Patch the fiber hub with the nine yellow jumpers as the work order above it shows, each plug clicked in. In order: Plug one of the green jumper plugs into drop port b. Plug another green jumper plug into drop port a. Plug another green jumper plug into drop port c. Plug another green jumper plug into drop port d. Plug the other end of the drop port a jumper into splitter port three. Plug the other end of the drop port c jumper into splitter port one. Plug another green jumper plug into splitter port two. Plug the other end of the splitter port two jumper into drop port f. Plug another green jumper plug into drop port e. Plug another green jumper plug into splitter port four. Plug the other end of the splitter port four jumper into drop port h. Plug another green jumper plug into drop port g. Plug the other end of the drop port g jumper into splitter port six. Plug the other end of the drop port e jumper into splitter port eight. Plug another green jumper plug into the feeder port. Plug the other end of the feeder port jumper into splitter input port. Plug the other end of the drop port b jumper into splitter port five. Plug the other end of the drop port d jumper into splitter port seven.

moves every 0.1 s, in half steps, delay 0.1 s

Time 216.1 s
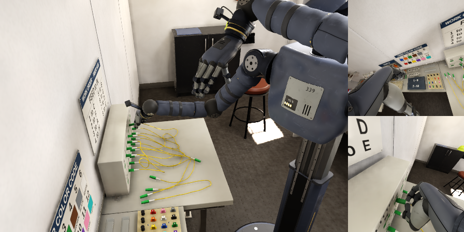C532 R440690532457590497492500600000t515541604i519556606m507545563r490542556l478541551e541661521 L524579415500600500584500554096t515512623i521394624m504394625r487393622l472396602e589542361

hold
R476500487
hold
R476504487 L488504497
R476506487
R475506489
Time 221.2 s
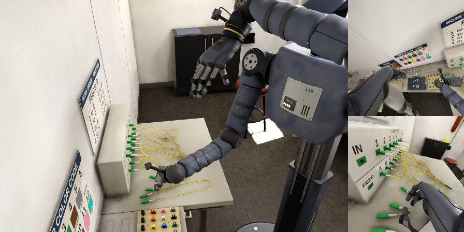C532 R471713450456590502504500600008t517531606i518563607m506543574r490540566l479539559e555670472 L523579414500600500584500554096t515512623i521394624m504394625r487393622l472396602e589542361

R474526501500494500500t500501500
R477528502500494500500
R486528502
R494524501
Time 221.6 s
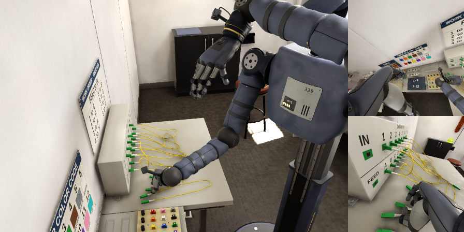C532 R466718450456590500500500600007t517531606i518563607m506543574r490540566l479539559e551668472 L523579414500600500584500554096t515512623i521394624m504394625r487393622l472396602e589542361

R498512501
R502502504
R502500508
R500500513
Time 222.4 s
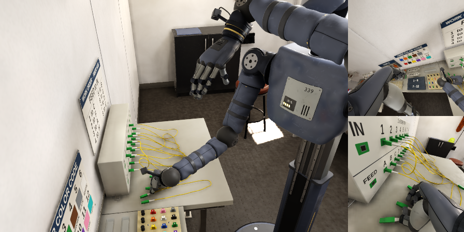C532 R465721454456590500500500600007t518531606i518563607m506543574r490540566l479539559e551669474 L523579414500600500584500554096t515512623i521394624m504394625r487393622l472396602e589542361

R500504504
R501506497
R500504496
hold
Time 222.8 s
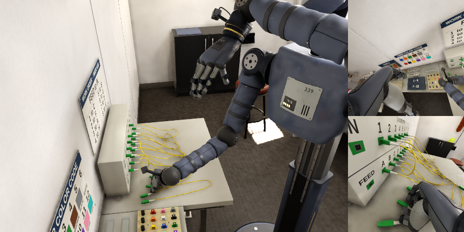C532 R465722455456590500500500600007t518531606i518563607m506543574r490540566l479539559e552669475 L523579414500600500584500554096t515512623i521394624m504394625r487393622l472396602e589542361

hold
Rt500503500i500496500
Rt500504500
Ri501495500
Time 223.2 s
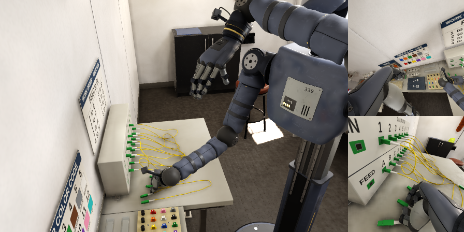C532 R465722455456590500500500600006t518532606i518563608m506543574r490540566l479539559e551669475 L523579414500600500584500554096t515512623i521394624m504394625r487393622l472396602e589542361

Rt500503500i501495500
Ri501495500
Rt500497500i500499500
Rt500500498i500498498m500500499r500500499
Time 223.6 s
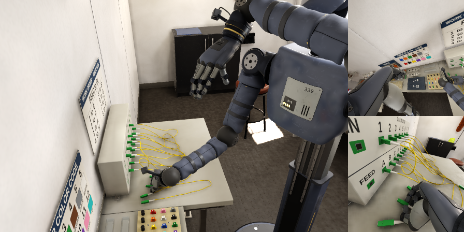C532 R465722455456590500500500600000t518535607i519558608m506543574r490540566l479539559e551669475 L523579414500600500584500554096t515512623i521394624m504394625r487393622l472396602e589542361

Rt501504497i501496497m500500497r500500497l501501498
Rt501507497i501494496
Rt501505498m500500497r500500497l501500497
Rt501506498i501493497m500500497r500500497l500500497
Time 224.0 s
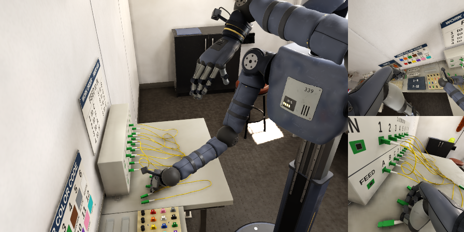C532 R465722455456590500500500600000t518535605i519556607m506543572r490540564l479539558e551669475 L523579414500600500584500554096t515512623i521394624m504394625r487393622l472396602e589542361

Rt500506498m500500497
Rt500507497m500500497r500500497l500500498
Ri501493497m500500497r500500497l500501498
Rm500500497l501501498
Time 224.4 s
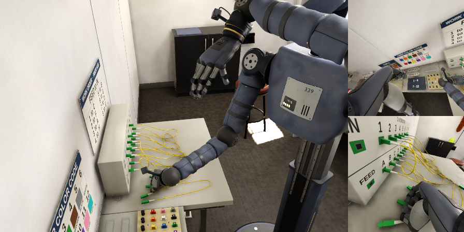C532 R465722455456590500500500600000t518535606i519556608m506543568r490540561l479539555e551669475 L523579414500600500584500554096t515512623i521394624m504394625r487393622l472396602e589542361

R503498501t501509496i501491495m500500497r500501497l500501498
R509484505500498500500t502515492i503486491m500501498e508508516
R518466509t503519489i504483488m500501498l500501499e516512526
R525456515r500501499l500501499
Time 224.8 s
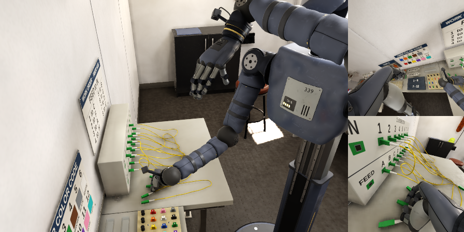C532 R466721455456590500499500600000t517535606i519556608m506544565r490541558l479541552e552670476 L523579414500600500584500554096t515512623i521394624m504394625r487393622l472396602e589542361

R527454516500498500500i504482488m500501499
R530456521i504482487r500501499
R531456525r499501499
R531454530503498501500
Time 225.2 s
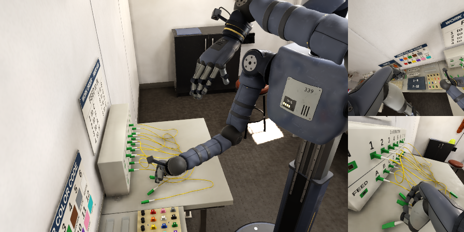C532 R472711459456590499498500600000t518536606i519556608m506545563r490542557l478542551e558673482 L523579414500600500584500554096t515512623i521394624m504394625r487393622l472396602e589542361

R534452535
R534450546
R531450556500498500500e519506551
R523452569502496499500
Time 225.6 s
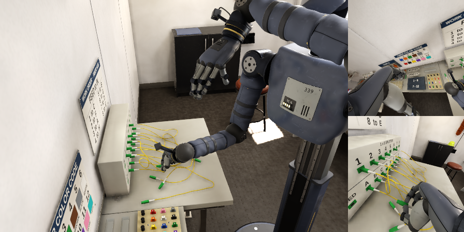C532 R479700467456590499497499600000t518536606i519556608m506545563r490542556l478542551e564675489 L523579414500600500584500554096t515512623i521394624m504394625r487393622l472396602e589542361

R515456579
R504462589502498499500
R496466597
R492470601503498501500e518494549
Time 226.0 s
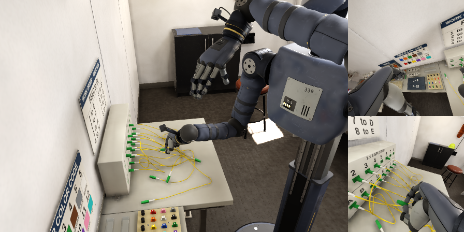C532 R483690484456590499494498600000t518536606i519556608m506545563r489542556l478542551e567675503 L523579414500600500584500554096t515512623i521394624m504394625r487393622l472396602e589542361

R486474603503496501500e518492544
R480478604e508488551
R473482603503498501500e499484555
R465488600e491484553 L500500500
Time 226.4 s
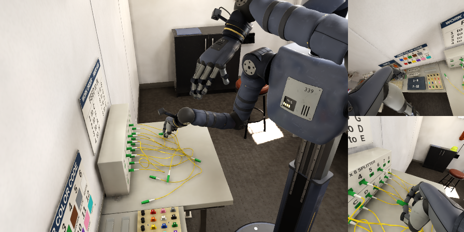C532 R480685507456590499492497600000t518536606i519556608m506545563r489542556l478542551e570673514 L523579414500600500584500554096t515512623i521394624m504394625r487393622l472396602e589542361

R457494597502498499500e486482546
R453498593500498500500e481482540
R452500586501498502500e479480536
R451504580503498501500e475480531
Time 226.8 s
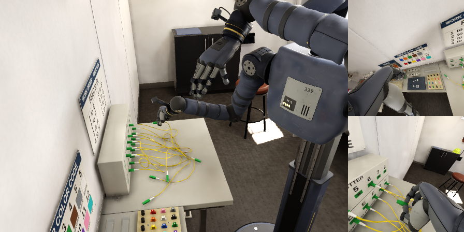C532 R470683529456590499490497599000t518536606i519556608m506545563r489542556l478542551e567669524 L523579414500600500584500554096t515512623i521394624m504394625r487393622l472396602e589542361

R449506576e471480527
R451508571500498500500e469482523
R453508566e468480521
R452508558503498501500
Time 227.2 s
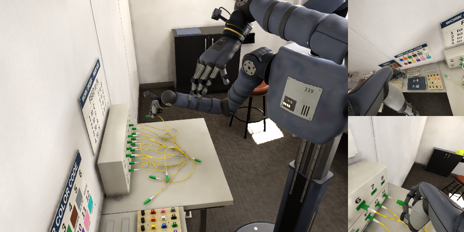C532 R459684546456590498488496599000t518536606i519556608m506545563r489542556l478542551e561665531 L523579414500600500584500554096t515512623i521394624m504394625r487393622l472396602e589542361

R448508549
R448512531
R448514511
R452514500
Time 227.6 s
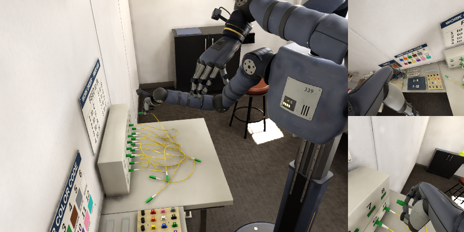C532 R448686557456590499487496599000t518536606i519556608m506545563r489542556l478542551e552660533 L523579415500600500584500554096t515512623i521394624m504394625r487393622l472396602e589542361

R461512496
R479508497
hold
hold
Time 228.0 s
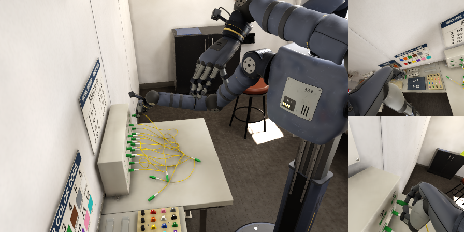C532 R440689557456590499488495599000t518536606i519556608m506545563r489542556l478542551e545658530 L523579414500600500584500554096t515512623i521394624m504394625r487393622l472396602e589542361

R502498499
hold
hold
R499500498
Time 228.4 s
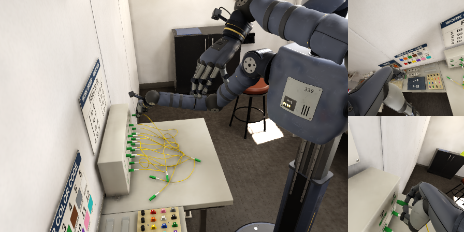C532 R440689557456590499488495599000t518536606i519556608m506545563r489542556l478542551e545658530 L523579415500600500584500554096t515512623i521394624m504394625r487393622l472396602e589542361

R499500498
hold
hold
R496500500
R491498500
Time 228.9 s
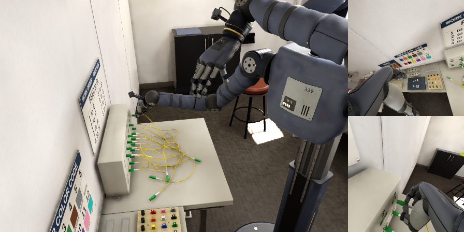C532 R439689557456590499488495599000t518536606i519556608m506545563r489542556l478542551e545658530 L523579414500600500584500554096t515512623i521394624m504394625r487393622l472396602e589542361

R491498500
R491500500
R491498500
R493498499
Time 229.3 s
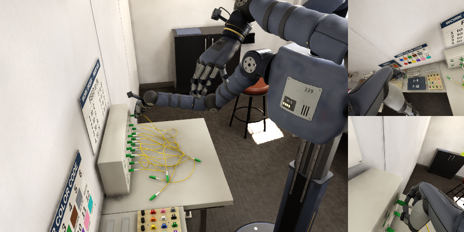C532 R437689557456590499488495599000t518536606i519556608m506545563r489542556l478542551e543658530 L523579414500600500584500554096t515512623i521394624m504394625r487393622l472396602e589542361

R493498499
R492498497
R492498497
hold
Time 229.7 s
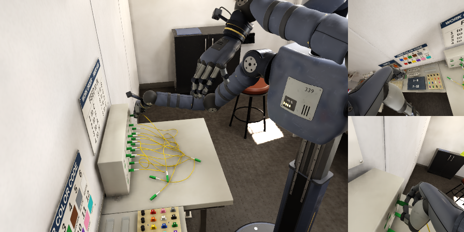C532 R437689557456590499488495599000t517536606i519556608m506545563r489542556l478542551e541657529 L523579415500600500584500554096t515512623i521394624m504394625r487393622l472396602e589542361

R492498497
hold
hold
R494498496496498500500
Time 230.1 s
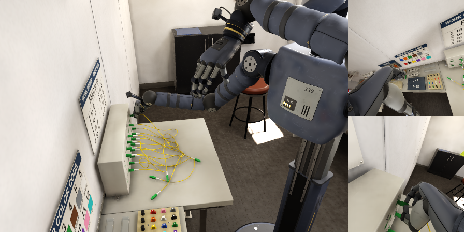C532 R436689557456590499488495599000t517536606i519556608m506545563r489542556l478542551e541657529 L523579415500600500584500554096t515512623i521394624m504394625r487393622l472396602e589542361

R492496497491498500500
R492498497491500500500
R493502499494500501500
R497504497504500500500e500498504
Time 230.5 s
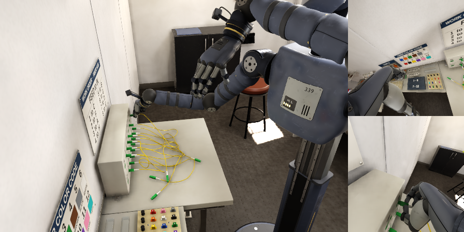C532 R436689557457590495488500599000t517536606i519556608m506545563r489542556l478542551e540656529 L523579415500600500584500554096t515512623i521394624m504394625r487393622l472396602e589542361

R497502495514500502500
R497500493517500503500
R497500493514498502500
R497500497500500500500
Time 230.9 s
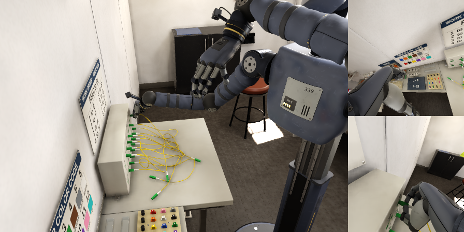C532 R436689557455590502488492599000t517536606i519556608m506545563r489542556l478542551e541657529 L523579415500600500584500554096t515512623i521394624m504394625r487393622l472396602e589542361

R497500499488500499500
hold
hold
hold
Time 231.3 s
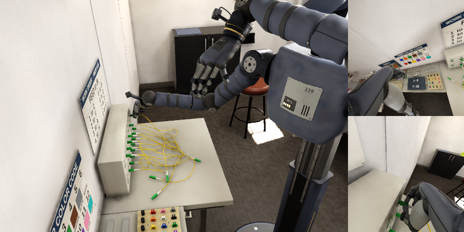C532 R436689557456590499488495599000t517536606i519556608m506545563r489542556l478542551e541657529 L523579414500600500584500554096t515512623i521394624m504394625r487393622l472396602e589542361

R499500498t502510495i502490494
R502500499t500501500i500499500
R504500498497500499500t500498500i500501500
Rt499497500i499503500
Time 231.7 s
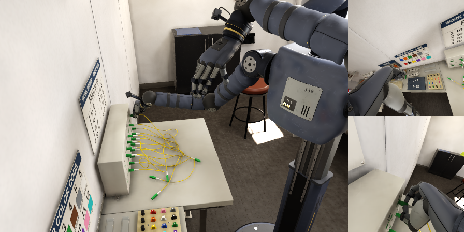C532 R436689557456590499488495599000t518536606i519556609m506545563r489542556l478542551e541657530 L523579414500600500584500554096t515512623i521394624m504394625r487393622l472396602e589542361

R506504499497502499500t500496500i499504500
R513508500496504500500
R516508501496504500500t500499500i499503500m500499503r500499502l500499502
R516508501495504498500t500501500m500500506r501497503l501497503
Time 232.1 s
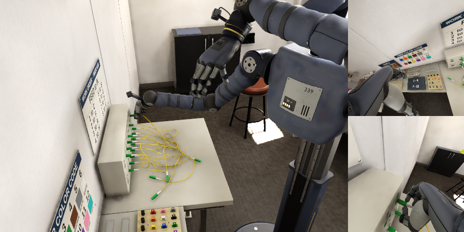C532 R438690556456590497490498599006t518532606i518560609m506545563r489542556l478542551e542657529 L523579414500600500584500554096t515512623i521394624m504394625r487393622l472396602e589542361

R509504500496502500500i500501499m500500506r500498506l501498505
R502502499m500500506l500499503
R500500500m500499504r500500503l500500502
Rt500504500i500495500m500499505r500500504l500500504
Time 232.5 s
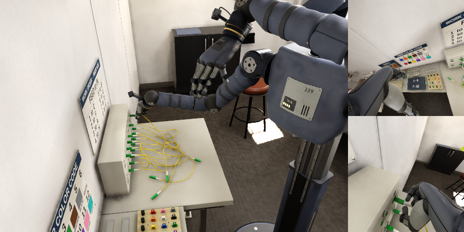C532 R439691557456590496491500600005t518533606i518562608m506544570r490540562l478539556e544658529 L523579414500600500584500554096t515512623i521394624m504394625r487393622l472396602e589542361

Rr500500504
Rt500504500i501495500l501500503
Ri501495500
Ri501495500
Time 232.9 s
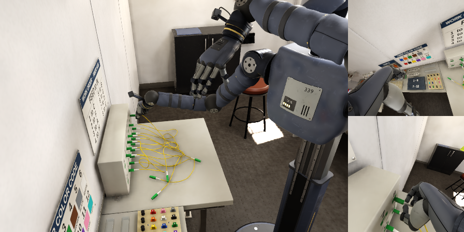C532 R439691557456590496491500600000t518536607i519557608m506543574r490540566l479539560e544658529 L523579414500600500584500554096t515512623i521394624m504394625r487393622l472396602e589542361

Rt500497500i500497500
Rt500502497i500497497m500500499r500500499l500500499
Rt501507495i501493495m500500497r500500497l500500497
Rt502512493i502491493l501500497
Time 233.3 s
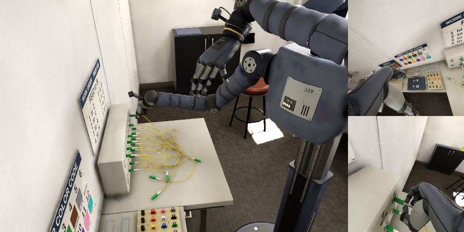C532 R439691557456590496491500600000t517536606i519554607m506544574r490540566l479539559e544658529 L523579414500600500584500554096t515512623i521394624m504394625r487393622l472396602e589542361

R497498499t502510495i502492495m500500497r500500497
R495498498t501510495i502490495m500500497r500500497l501501497
R490496498m500500497
R484496494m500500497r500500497
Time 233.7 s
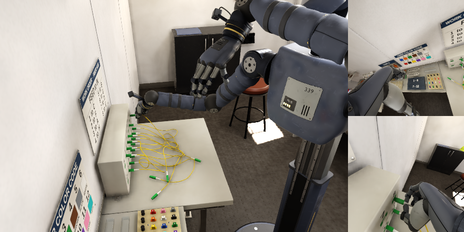C532 R439691557456590496491500600000t518537605i520553607m506544570r490540562l479540556e543658529 L523579415500600500584500554096t515512623i521394624m504394625r487393622l472396602e589542361

R483500492t502510495m500500497r500501497l500500498
R481500491
R478500490m500500497r500501497l500500498
R474498488
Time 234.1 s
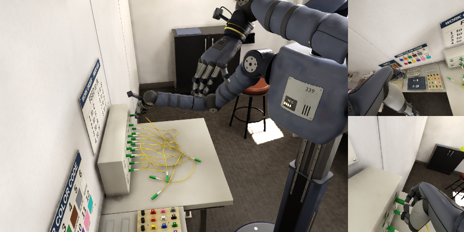C532 R438690557456590496491500600000t517538605i519553607m507544566r490541559l479540553e542658529 L524579415500600500584500554096t515512623i521394624m504394625r487393622l472396602e589542361

Ri502490494m500500497r500501498l500501498 L494502496
hold
R482496489
Rm500501499r499501499l500501499
R482496491
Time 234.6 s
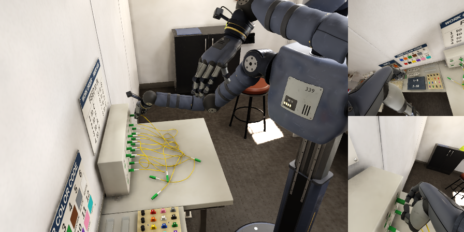C532 R437691556456590496492500600000t517538604i519554607m507544563r490542557l478541551e541657528 L524579415500600500584500554096t515512623i521394624m504394625r487393622l472396602e589542361

R491498495
R501498497t502507497i502492496r500501500
R502500499t500502499i500497499r501500500
R501498497t499499500i499500500 L497502497
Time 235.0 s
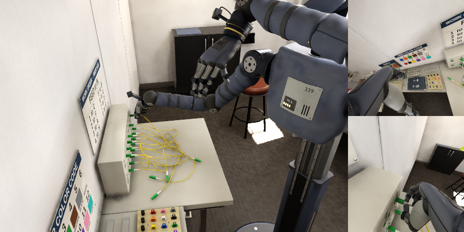C532 R438691557456590496491500600000t518538605i522553607m507545563r490542556l478542551e542658528 L523579414500600500584500554096t515512623i521394624m504394625r487393622l472396602e589542361

R500494496t498498500i497502500r500499500
R505490497t499497500i499503499 L500500500
R513476500t500496500i500503499
R524464504t501495501i499507499m500499505r500498503l500499501e517498518
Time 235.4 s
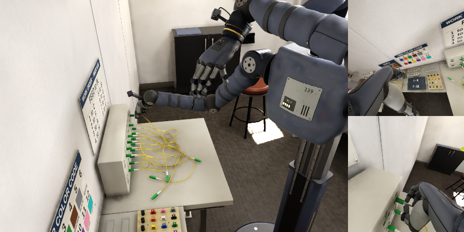C532 R439689556456590496491500600000t516536605i519557608m507545563r490542556l478542551e543658529 L523579414500600500584500554096t515512623i521394624m504394625r487393622l472396602e589542361

R543470507i499506500m500498507r500499506l501498505e532504522
R558482502m500498508r500499505l500498504e549514519
R569496488500498500500m500500506r500500503l501499506
R576504469500492500500m500501505r500500502
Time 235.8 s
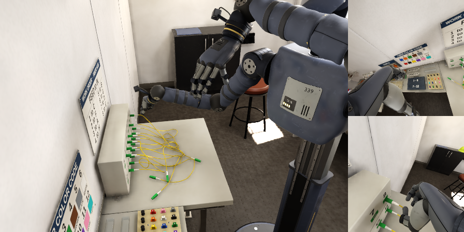C532 R449684557456590496490500600006t517531606i518563607m507543570r490540561l478540555e550660533 L523579415500600500584500554096t515512623i521394624m504394625r487393622l472396602e589542361

R564512437499486498500r500500502l501500504
R550516413499482498500r500500502l500500502e555522485 L501500497
R542520401500480500500r500500502e550518484
R539520403500480500500r500500502l500500501e545518483
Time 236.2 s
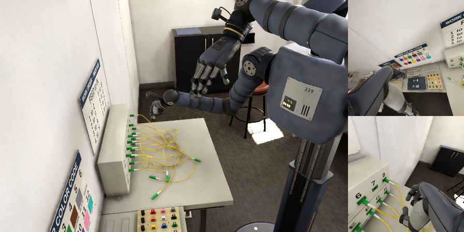C532 R463686542457590491480500598007t517531606i518563607m507544574r490540564l479539559e565665532 L523579415500600500584500554096t515512623i521394624m504394625r487393622l472396602e589542361

R536520402500478500500r500500502e539516480
R535520400500478500500e535514480
R533520401500480500500e527512478
R527518401500480500500t500499501e520512477
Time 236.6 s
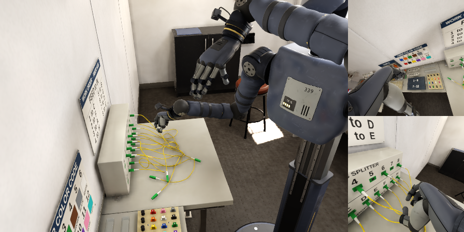C532 R471691520459590485464499593007t517531606i518563607m507544574r490540566l479539560e574669527 L523579415500600500584500554096t515512623i521394624m504394625r487393622l472396602e589542361

R522520400499478498500e514510474
R516520398497478499500e507510472
R513520399498480501500e500512471
R509518401500480500500e495512469
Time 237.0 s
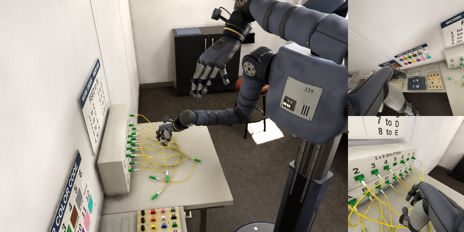C532 R475695497462590478450500587008t517531607i518563607m507544574r490540566l479539560e577671522 L523579414500600500584500554096t515512623i521394624m504394625r487393622l472396602e589542361

R505518403500480500500e488510466
R501518402500480500500e485508463
R497518404500480500500e480508463
R495518408499480498500
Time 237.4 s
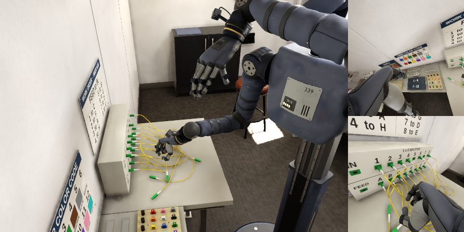C532 R476699475466590473437499578008t517531607i518563607m507544574r490540566l479539560e575674514 L523579414500600500584500554096t515512623i521394624m504394625r487393622l472396602e589542361

R493518409497482499500e475506465
R494516410498482501500e467500476
R495524418500482500500e465498486
R497534431500486500500e474498481
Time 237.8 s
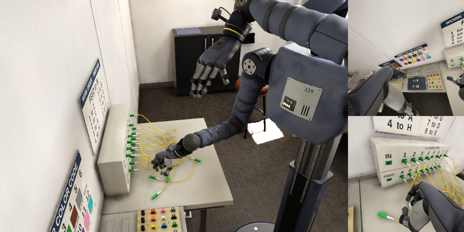C532 R475703454470590468427500568008t517531607i518563607m507544574r490540566l479539560e569675506 L523579414500600500584500554096t515512623i521394624m504394625r487393622l472396602e589542361

R498540457498492501500
R500540480498496501500
R502524495
hold
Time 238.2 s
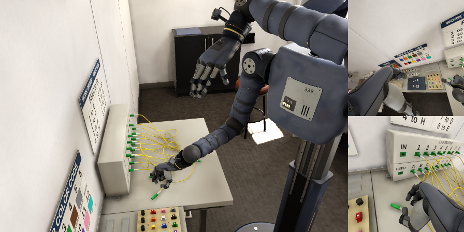C532 R475712446472590466423500564008t517531607i518563607m507544574r490540566l479539560e566675503 L523579414500600500584500554096t515512623i521394624m504394625r487393622l472396602e589542361

R501500502
hold
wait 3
R501500502
hold
